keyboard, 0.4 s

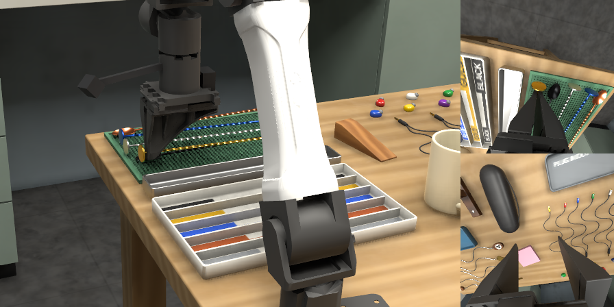R 571 382 1150, 3 100 1, -94 4 -34, 75. L -98 460 989, 0 100 -1, -41 1 91, 3. Camera 500, 1 42 91, 100 -3 0

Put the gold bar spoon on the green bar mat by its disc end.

L> a1 f16 w4 i1 x3
